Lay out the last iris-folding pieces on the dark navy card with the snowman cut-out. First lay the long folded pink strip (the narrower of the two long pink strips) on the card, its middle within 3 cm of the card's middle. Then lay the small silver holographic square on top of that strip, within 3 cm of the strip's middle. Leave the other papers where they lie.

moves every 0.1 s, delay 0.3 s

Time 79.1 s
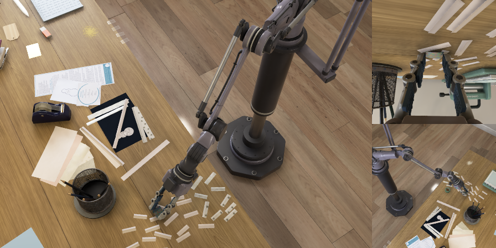C558 R484821363450574455566499425031

R499489502
R497483507
R495481511
R496487508
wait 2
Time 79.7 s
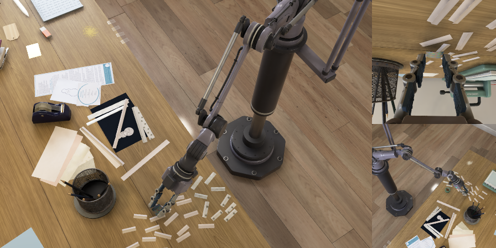C558 R484816364450574455566499425031

hold
R493498518
R485495536500499500500
R480494545500498500500
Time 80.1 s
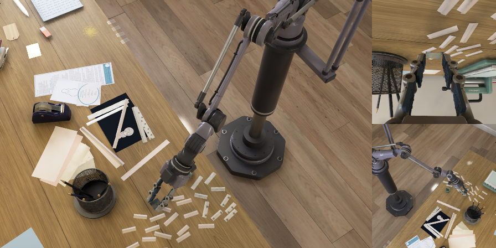C558 R483813367450574455566499425031

R480495547501497500500
R479497548501498500500
R478499548501498500500
R478500548501498500500
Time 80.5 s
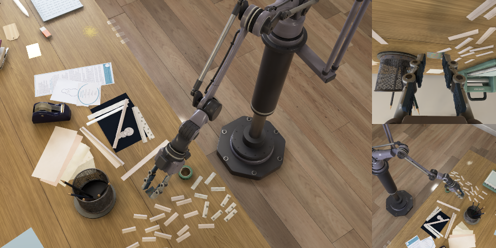C558 R477811379451574454567499426031

R479501548500498500500
R480501548500498500500
R479501548501498500500
R479502548
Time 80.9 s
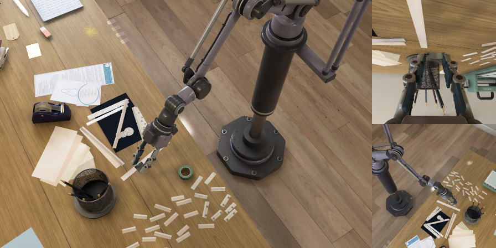C558 R467811400452575454570500428031

R479502548501499500500
R479503547501498500500
R479506546
R483513538
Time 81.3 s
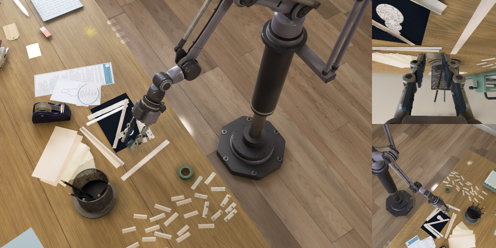C558 R458811422454575453572500430031

R488518527
R492517516500500500500
R496514509
R499508504
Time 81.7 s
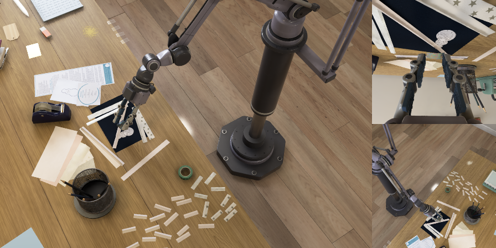C558 R450815441455575452573501432031

hold
hold
hold
hold
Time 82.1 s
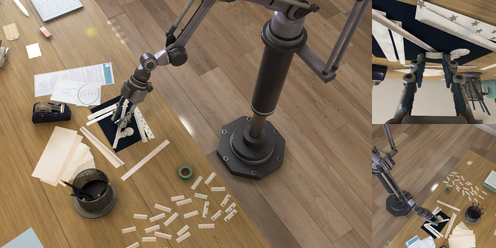C558 R447820446455575452573501432031

R500500500500500500509
hold
hold
hold
R500498500
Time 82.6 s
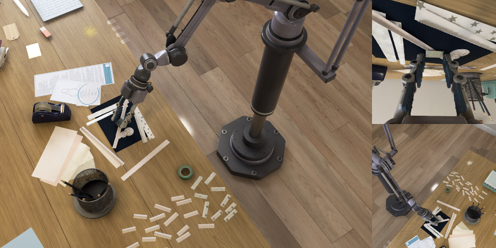C558 R447821446455575452573501432038

R500489500
R501478501
R505469505
R508464509
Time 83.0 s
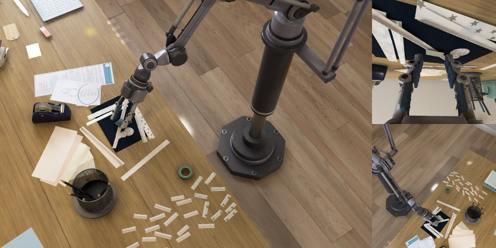C558 R447820446455575452573501432040

R511463512
R514464514
R514466515
R512471513
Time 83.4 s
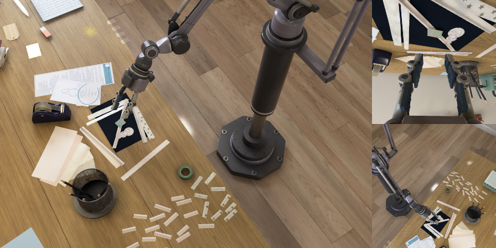C558 R450806449455576452573501432040

R507483507
R502494502
hold
hold
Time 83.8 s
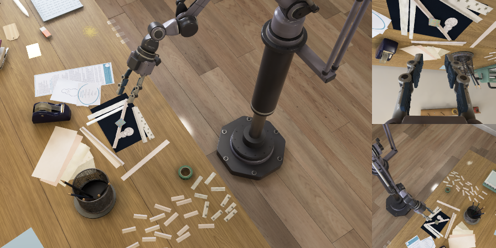C558 R456792455455576452573501432040

R500501500
hold
hold
hold
hold
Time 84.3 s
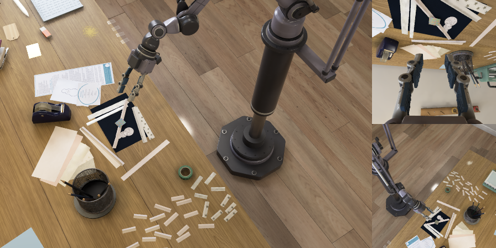C558 R456791455455575452573501432040

hold
hold
hold
hold
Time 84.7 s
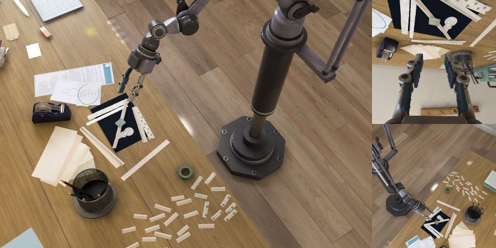C558 R456791455455575452573501432040

hold
hold
hold
hold
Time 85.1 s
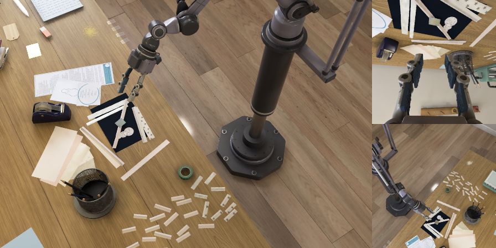C558 R456791455455575452573501432040

done
